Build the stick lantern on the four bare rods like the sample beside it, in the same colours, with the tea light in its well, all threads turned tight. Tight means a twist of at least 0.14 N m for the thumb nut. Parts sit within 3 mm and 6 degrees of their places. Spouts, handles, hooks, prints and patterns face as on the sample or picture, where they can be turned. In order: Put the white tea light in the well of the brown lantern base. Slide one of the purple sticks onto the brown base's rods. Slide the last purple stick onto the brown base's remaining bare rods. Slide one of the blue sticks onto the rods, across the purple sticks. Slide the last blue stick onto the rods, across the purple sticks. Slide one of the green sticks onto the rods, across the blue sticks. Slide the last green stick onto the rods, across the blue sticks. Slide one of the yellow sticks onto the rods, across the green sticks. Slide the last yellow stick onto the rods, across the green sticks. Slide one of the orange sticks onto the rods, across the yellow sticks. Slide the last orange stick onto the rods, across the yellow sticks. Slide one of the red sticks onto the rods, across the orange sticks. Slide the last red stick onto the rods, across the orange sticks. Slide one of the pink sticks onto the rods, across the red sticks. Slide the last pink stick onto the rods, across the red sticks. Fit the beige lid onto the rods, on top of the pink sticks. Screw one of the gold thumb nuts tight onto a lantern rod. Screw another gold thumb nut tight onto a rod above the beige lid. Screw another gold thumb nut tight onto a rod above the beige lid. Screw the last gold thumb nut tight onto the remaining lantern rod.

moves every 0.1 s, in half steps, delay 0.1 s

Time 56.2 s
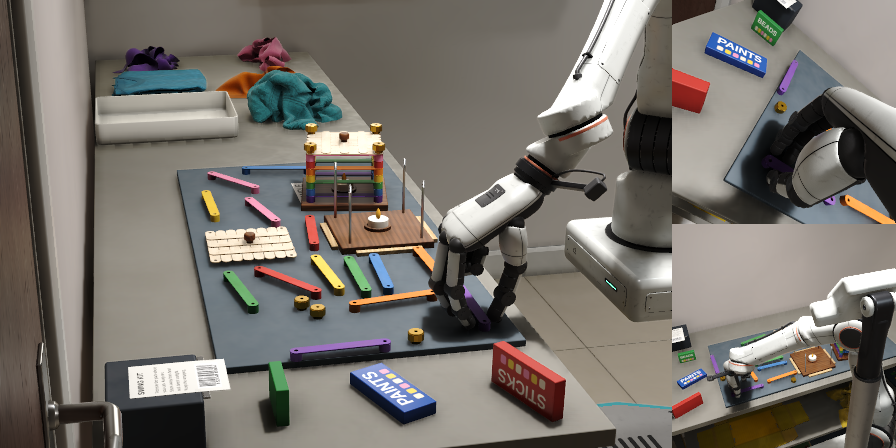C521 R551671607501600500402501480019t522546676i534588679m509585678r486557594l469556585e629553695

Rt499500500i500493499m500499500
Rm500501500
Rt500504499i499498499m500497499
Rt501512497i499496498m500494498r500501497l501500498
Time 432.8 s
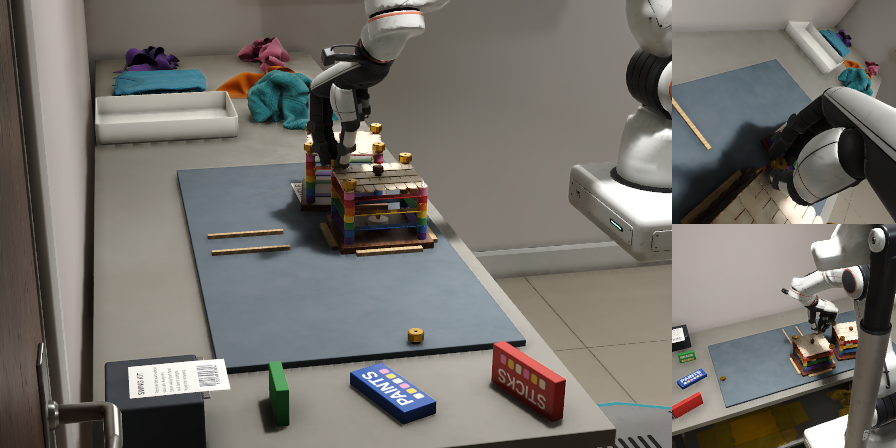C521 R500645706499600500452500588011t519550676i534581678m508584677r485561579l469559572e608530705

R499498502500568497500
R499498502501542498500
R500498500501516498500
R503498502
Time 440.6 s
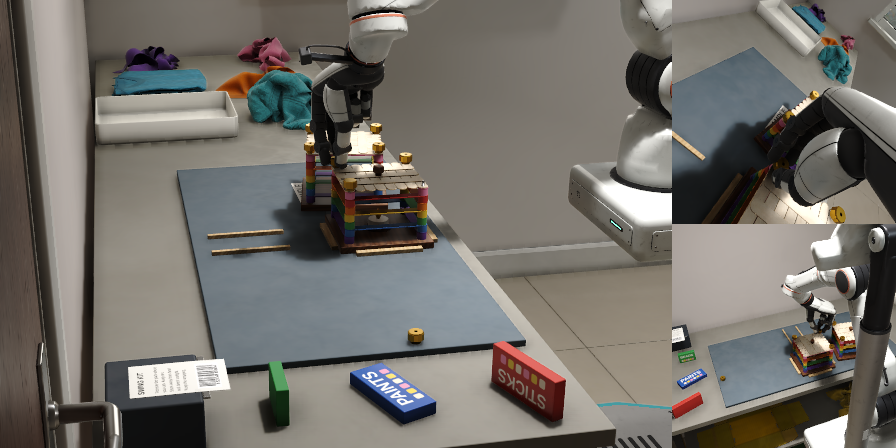C521 R499645706499600500466500594008t515551675i534576677m506585679r486561579l469559572e604532703

Rt501499499i500502500m500502499
Rt501498500i500503500m500503500
Rt503492500i501512500m501507499r500499502l500500504
Rt505493501i501514500m503505499r500497509l500499505
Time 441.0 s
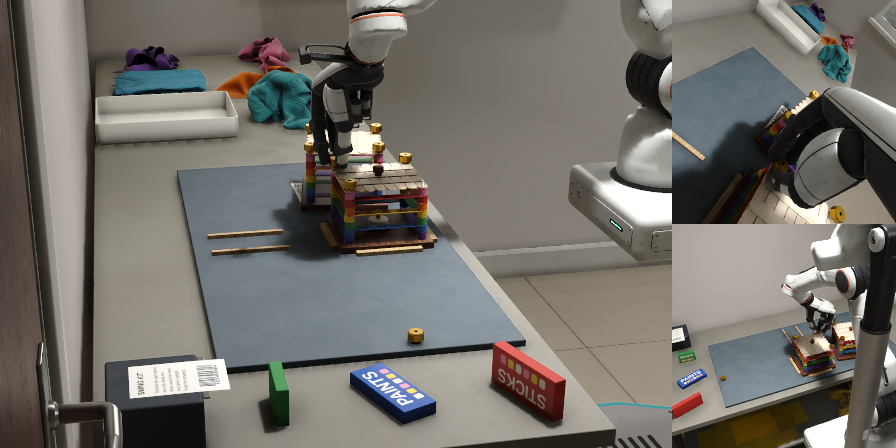C521 R499645706500600500466500594014t515548675i535579677m505588678r486561579l469559572e604533703

Ri499513500m503502499r500498506l501497509
Rt503499501i498504501m503499500r500497509l501498505
Rr500498507
Ri500498501l501500502
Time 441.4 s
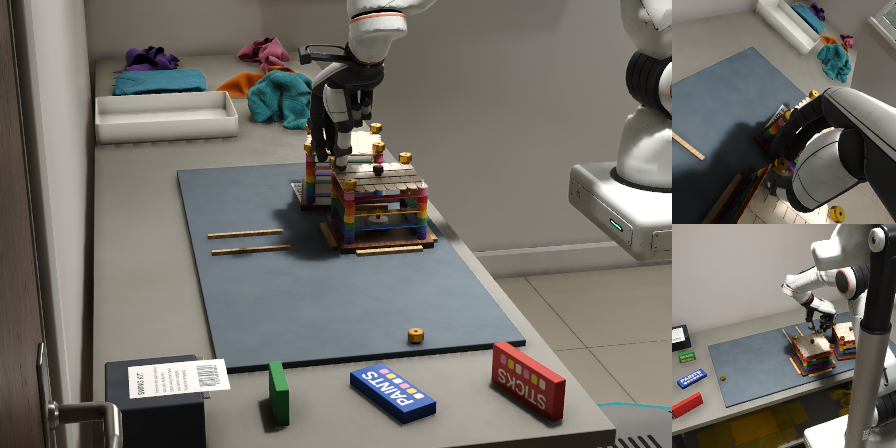C521 R499645706500600500466500594030t520542676i534593677m508592678r486558587l469556581e604533703

Rr500500503l501500502
Ri500499500l500500502
Rr500500501l500499503
R502498501500506500500t501504500i500495500m500495500
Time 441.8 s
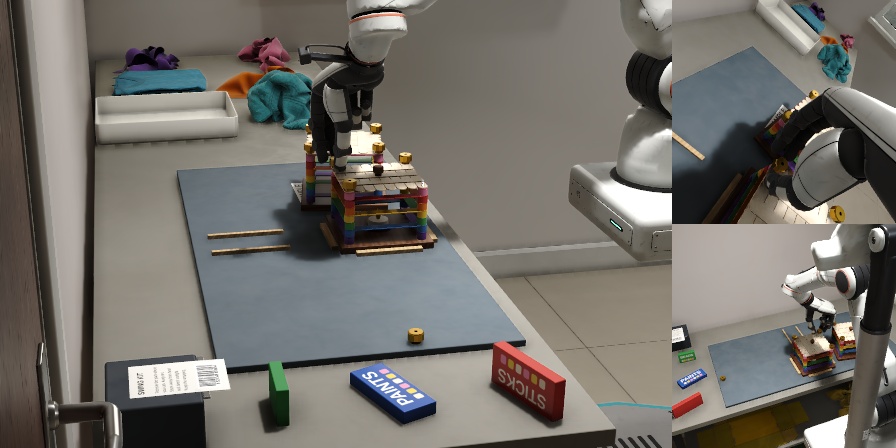C521 R499645706500600500466500594028t521542676i534591678m509591678r486557593l469556583e604533703

R502498504500514500500i500495500
R502500504500518500500t501504500i500495500m500495500l501500500
R500500503500518500500t500503500i500494500m500495500
R502498501500518500500t500503500i500495500m500495500
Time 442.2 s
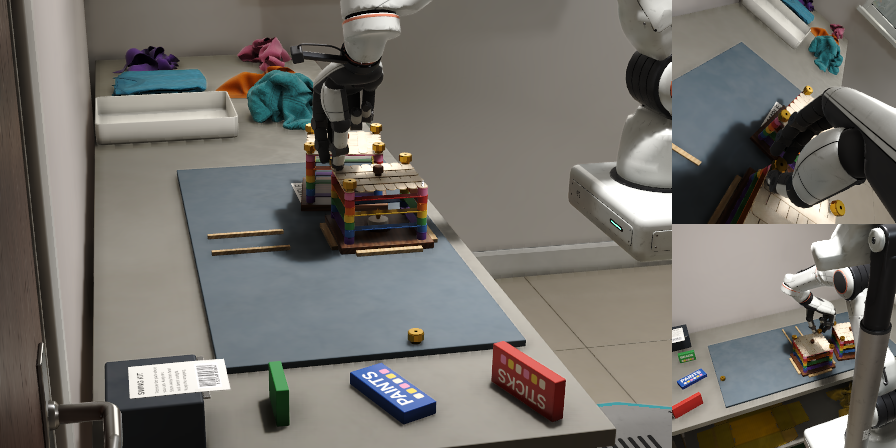C521 R499645706500600500476500597019t521546676i534586678m509586678r486557594l470555585e602534702

R502498501500518500500t500503500i500494500m500501500
R502500501500516500500t500499500i500494500m500501499
R502500501500514500500t500501500i500499500m500497499
R502498501500514500500t502516495i498493497m499489496r500501498l500500498
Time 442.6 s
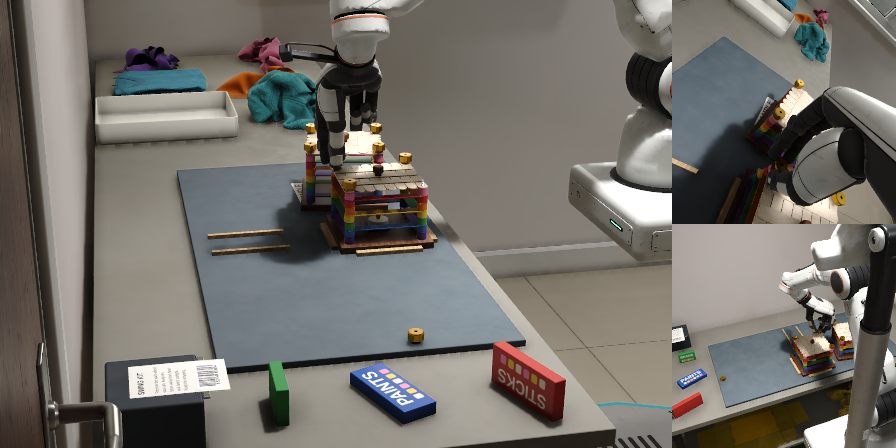C521 R499645706499600500488500599015t521547677i534580679m509587678r486557594l470555585e599536701

R502498501500514500500t503528491i497488495m499484494r500500496l501500496
R503498500500514500500t502524492i497489495m499486494r500500496
R502498501498514499500t503526490i497489495m499484493r500500496l501501496
R502498501498514499500t504529489i497488495m499482492r500500496l501501496
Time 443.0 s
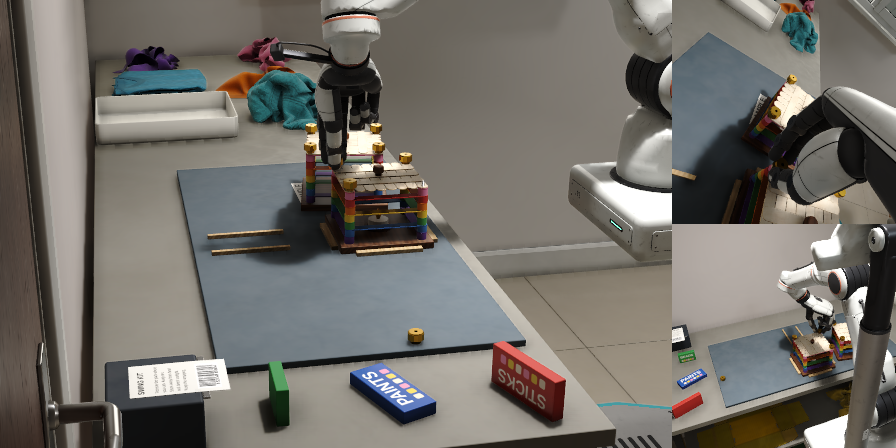C521 R499645706499600500499500600010t521550676i533577677m509585678r486557590l470556581e596537700

R503500502500514500500t505533487i497486495m499480491r500500496
R504498501500514500500t506536484i497485493m499478489r499501496l500501497
R504498501500516500500r499501496l500501497
R503500500500516500500t507537484i497485494m499476489r500501496l500501497
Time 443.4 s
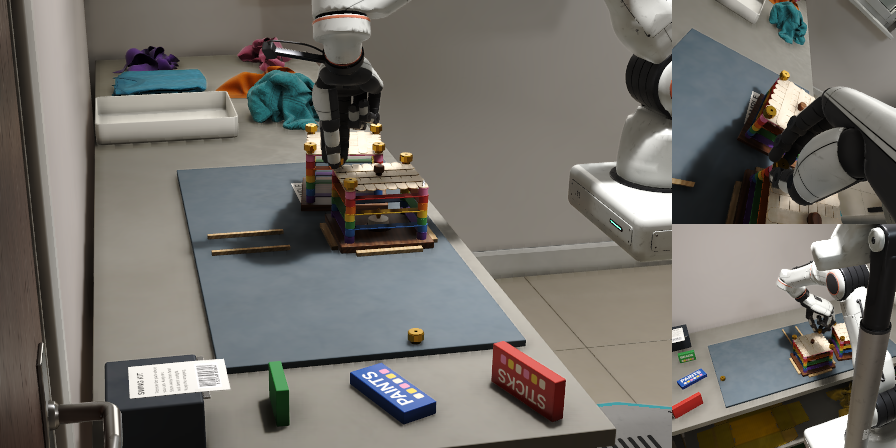C521 R499644707499600500509500600008t519551675i533575676m508586678r486557585l470557577e593539700

R502500501500514500500i497487495r500501496l500501497
R503500502498516499500
R504500501498518499500
R504500501500522500500t509537484m500474488r499502499l500501499
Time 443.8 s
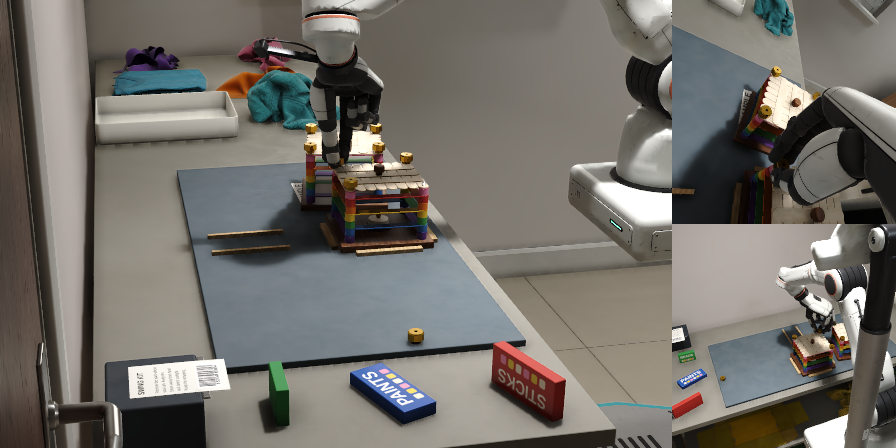C521 R498644707500600500520500598008t517551675i533574676m508586679r486558581l469558573e590541699

R504502501500526500500
R504502501497532500500
R504502501497536500500t512537484i498490495m496472486r500502499
R504502501500530500500
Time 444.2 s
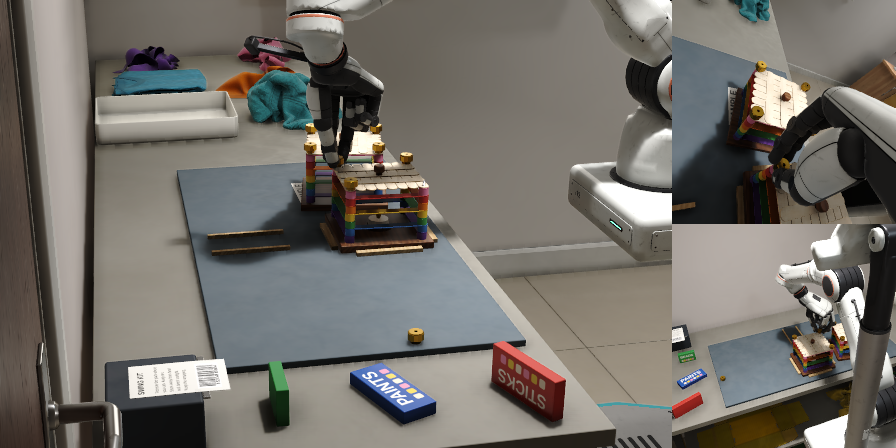C521 R498644707499600500539500592007t515551675i533572676m512587679r486560580l469559573e586544699

Rt515537484i498492496
hold
R506500499497502500500t516537484i497493497m495470485
hold
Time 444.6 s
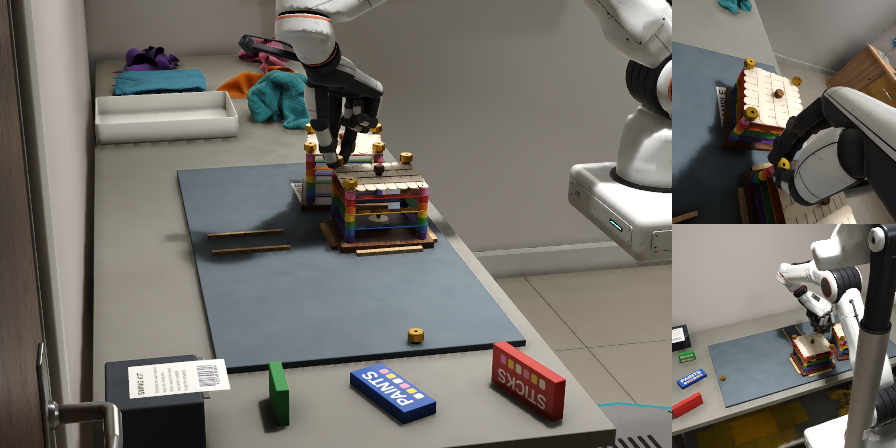C521 R498645707500600501547500588007t515551675i533572675m512588679r486561580l469559572e583547699

hold
Rt516534486m501475487
Rt508517495i499496499m501487495
Rt500499500i500499500m501500500
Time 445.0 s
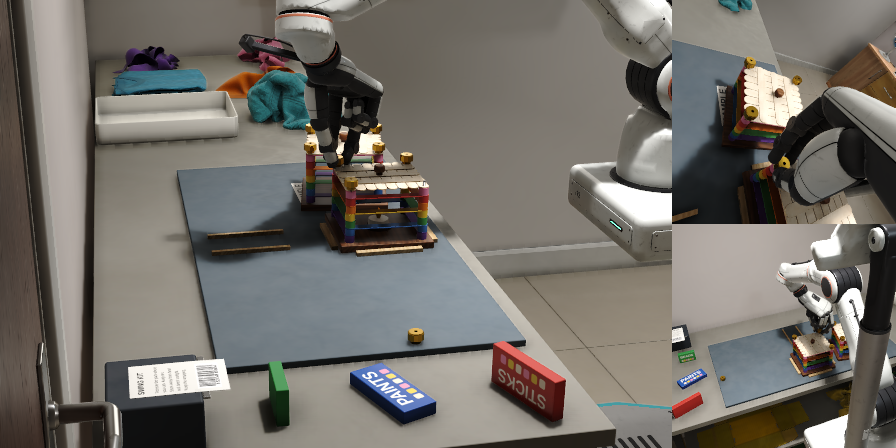C521 R499645707500600500547500588006t516553675i533573676m508587679r486561580l469559572e583547699

Ri500501500m499500500
Rt500498500i500502500m500501500
Rt501498500i500503500m499502500
Rt501497500i500504500m499503500
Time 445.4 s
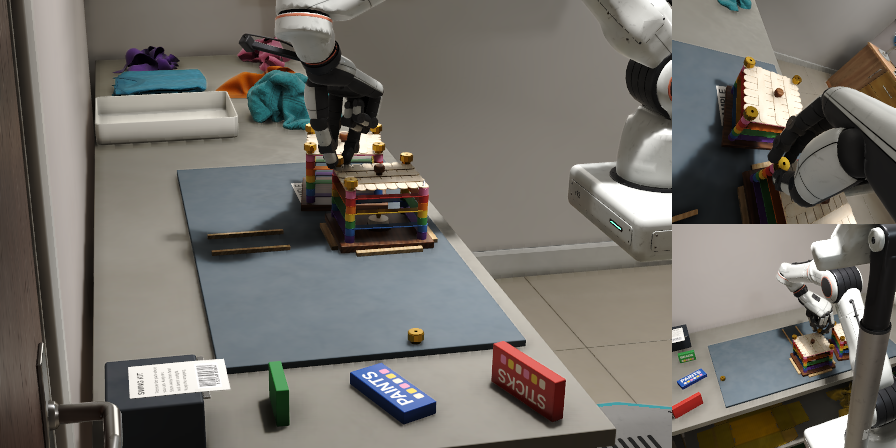C521 R498644707499600500547500588010t515550675i534574676m507588679r486561580l469559572e583547699

Rt503492501i502515501m501507499r500500504l500500503
Rt504493501i502519502m502507499r500499506l501497507
Rt504495501i501521502m502507499r500497510l500498505
Rt503498501i498508502m502499500l501497507
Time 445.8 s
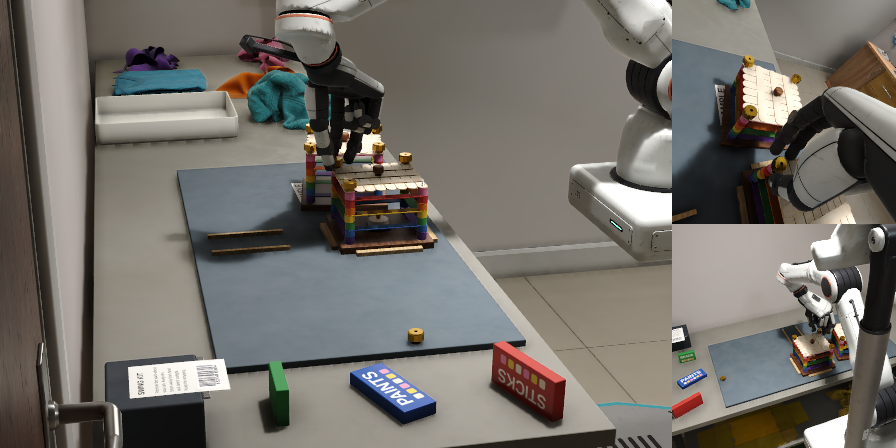C521 R499645707500600500548500588028t518543676i535590677m508595678r486560584l469558577e583547699

Ri498499501m501496500r500500504l501499506
R500498503t502500500m500495500r500500503l501498504
Rm500497500r500500503l501500502
Rl500500501
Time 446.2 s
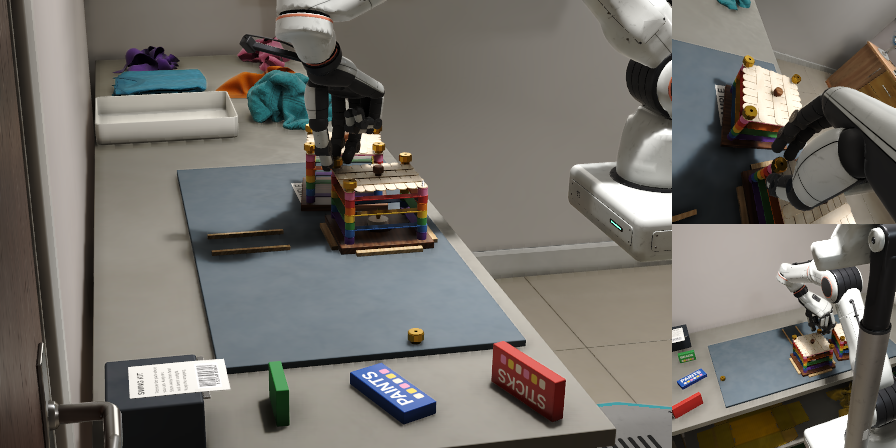C521 R499645707499600500547500588029t521542676i533592678m509592678r486558591l470555583e583547699

Rt500499500i500501500m500501500r500499502
R502496501t500495500i500505500m500505500l500500501
R502492501
R502486501500490500500i500503500
R502480501500476500500
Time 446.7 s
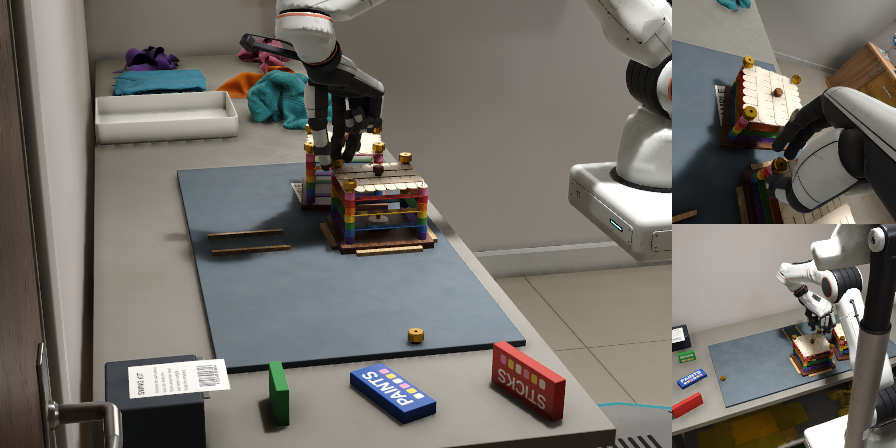C521 R499644707499600500547500588036t521538676i533595678m509595678r486557594l469555584e583547699

R502474501500460500500
R502470501500444500500
R507472488502446501500
R512480467502460501500
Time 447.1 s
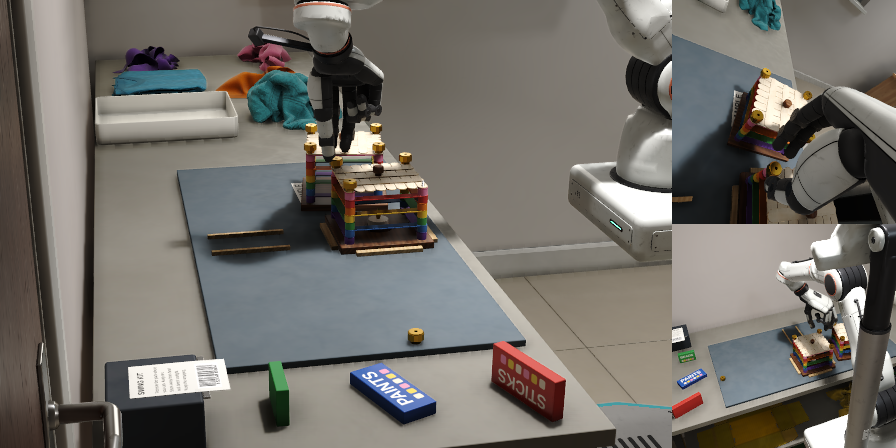C521 R499639707500600499520501598038t521537676i533596678m509596678r486557594l469555585e591540700

R520490435500460500500
R527494401500448500500
R534494382499436502500
R535496377499432502500
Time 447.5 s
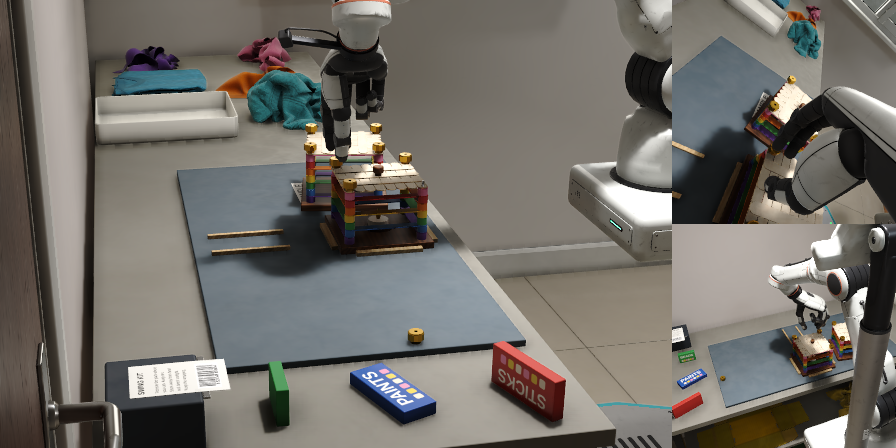C521 R502637693500600500485500599038t521537676i533596678m509596678r486557594l469555585e602535698

R537502378499432502500
R534508379497434500500
R534520382497434500500
R533532383497436500500
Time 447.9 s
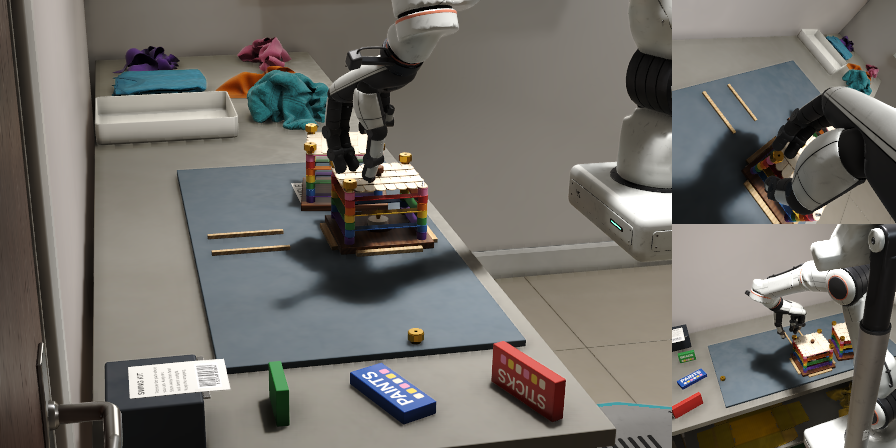C521 R509638666500600501439499579038t521537676i533596678m509596678r486557594l469555585e612530695

R534540382496436499500
R534542386496436499500
R534544386497436500500
R532544385497436500500
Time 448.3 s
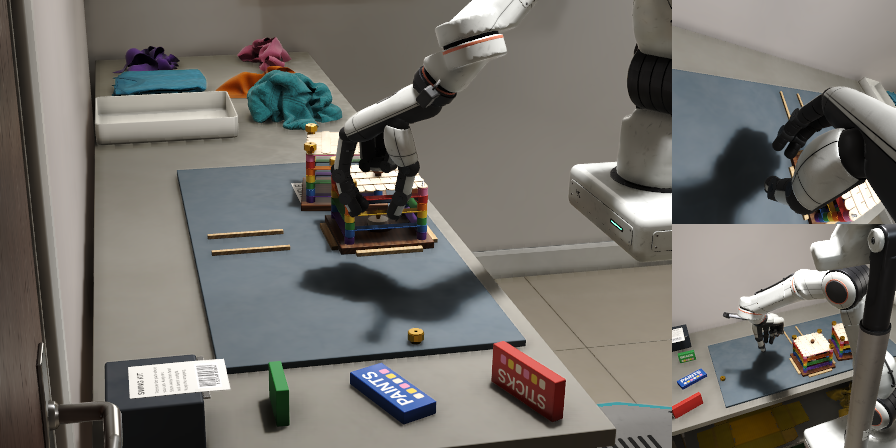C521 R516646641500600501409500541038t521537676i533596678m509596678r486557594l469555585e616530691

R530542384496436499500
R532542385496436499500
R532544385496436499500
R529544390496438499500
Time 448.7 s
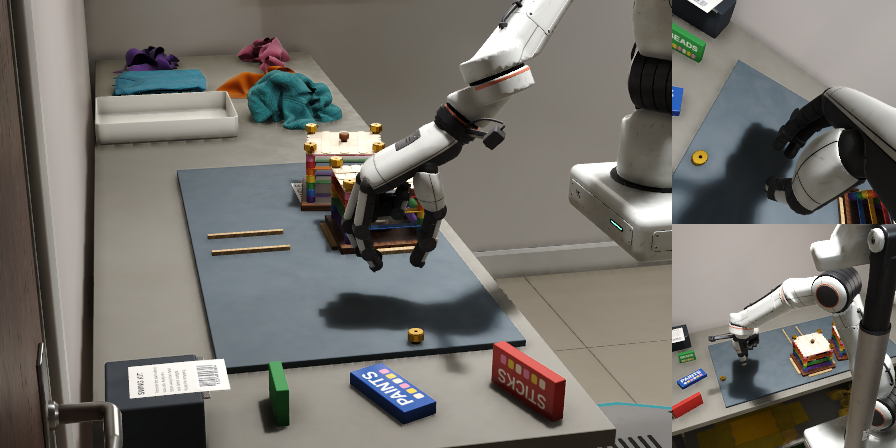C521 R523656615500600502400500494038t521537676i533596678m509596678r486557594l470555585e614533684

R524540409496448499500
R515532439494464501500
R508520469494482501500
R503508490496494499500
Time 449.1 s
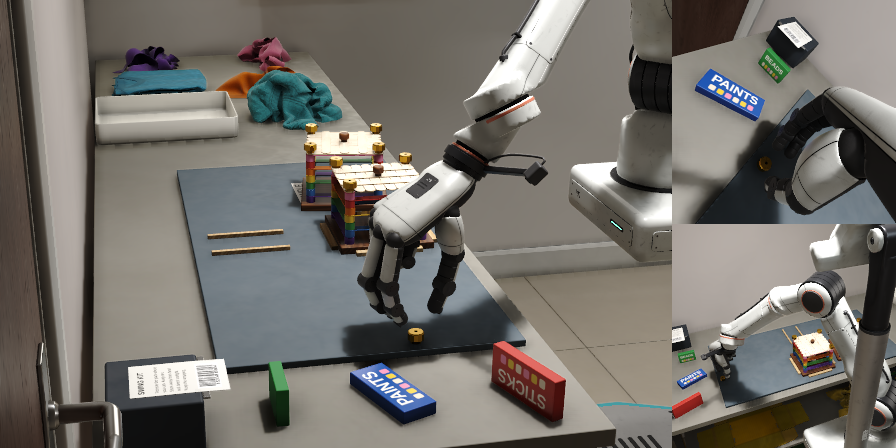C521 R528665595500600502410501457038t521537676i533596678m509596678r486557594l470555585e610538677

hold
hold
hold
hold
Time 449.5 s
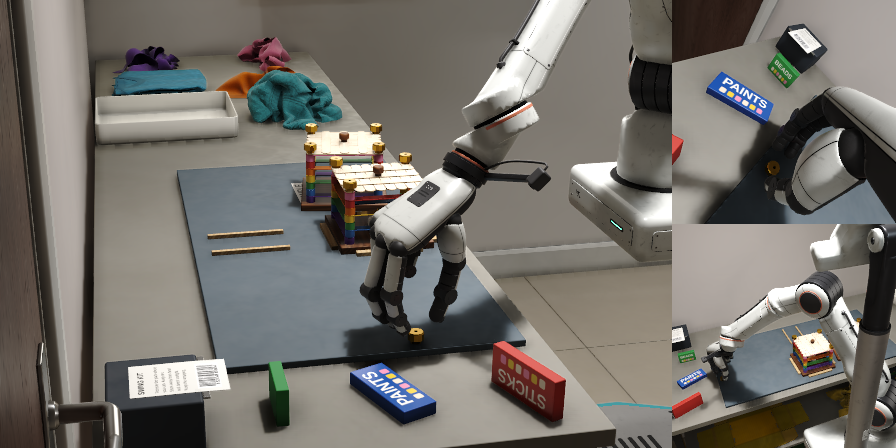C521 R528666593500600500411500455038t521537676i533596678m509596678r486557594l470555585e609539676

hold
R498496503
hold
hold
R502502501i500499500m500499500
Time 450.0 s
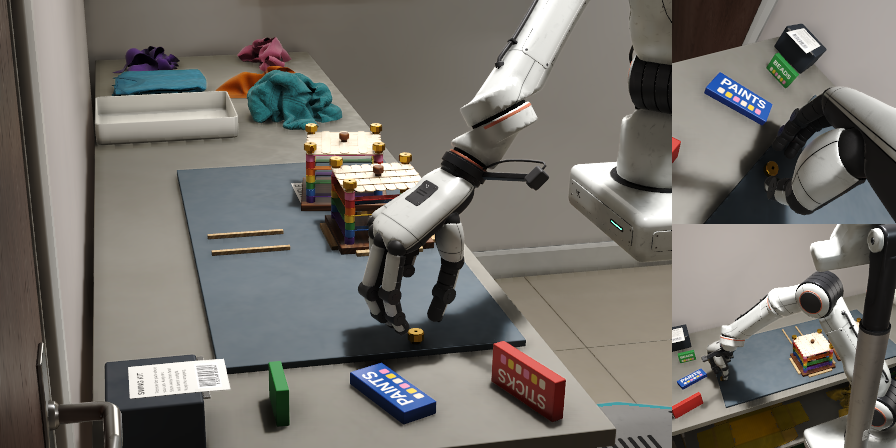C521 R528666594500600500411500455038t521537676i533596678m509596678r486557594l470555585e609539676

R502514501t500505501i500494500m500495500
R503524502
R502524504t500505500i500494500m500495500
R500518503t500506500i500494500m500495500
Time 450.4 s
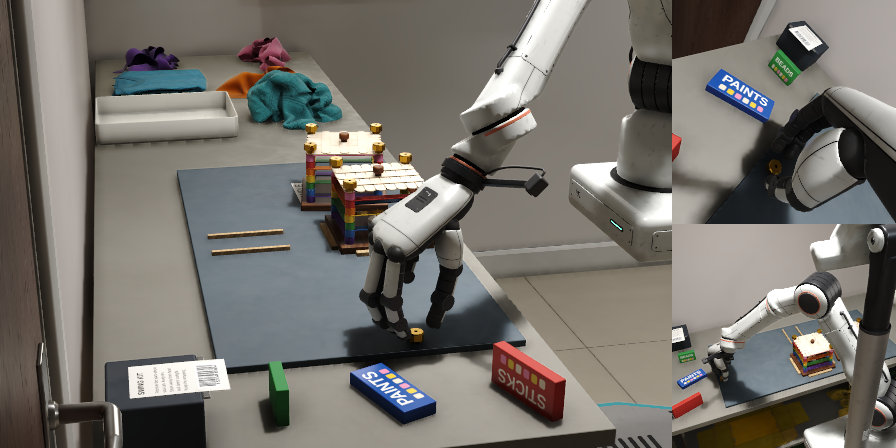C521 R528669594501600500411501455030t521540677i533592678m509592678r486557594l470555585e608540675

R500508503t500506500i500494500m500495500
Rt500505500i500494500m500494500
Rt500507500i500494500m500494500
Rt500508499i500494500m500494500
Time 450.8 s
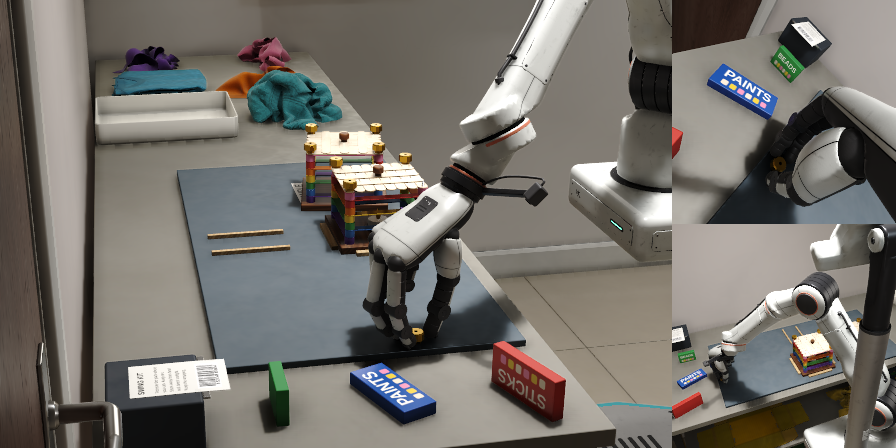C521 R528671594501600500411501455019t521545677i534585678m509586678r486557594l470555585e607541674

R499496502t500503499i500498500m500494500
R500490503t500508497i499497498m500498498
R501482506499498502500t501515495i499494497m500495496r500500496l501501497
R502474511499494502500t502522493i498491496m499492495l501501496
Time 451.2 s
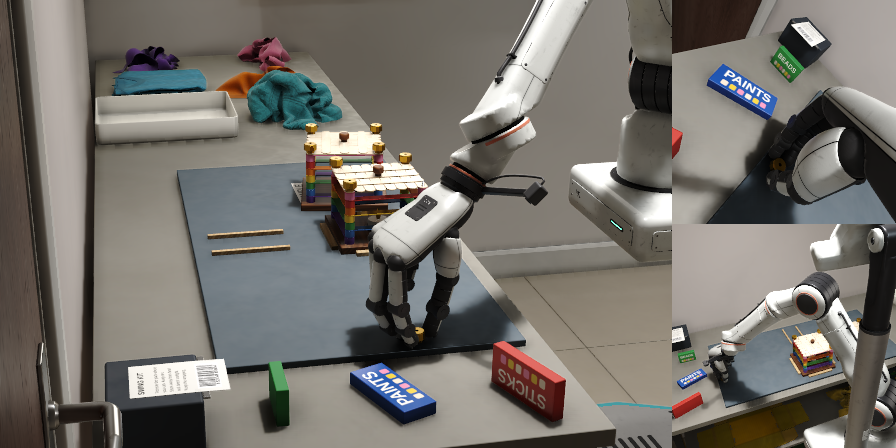C521 R528671594501600500411501455015t521546677i534582679m509582679r486557594l470555585e607540674

R502470524500488500500t503521494i498490497r500500496
R502470534500482500500m499490496r500500496l501501496
R505476538498480499500r500500496
R506484536498482499500r500500496l501501497
